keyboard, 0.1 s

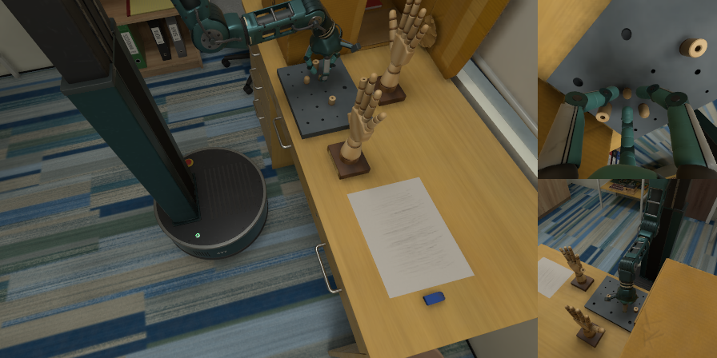R 150 705 790, 0 100 0, -83 0 -56, 30, tips 0 -23 152, 21 12 152, -20 12 152. Base. Camera 1512, -3 87 48, 100 3 0

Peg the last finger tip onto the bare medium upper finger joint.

> f4 x7 thumb 0 2 0 index -1 -1 0 middle 1 -1 0
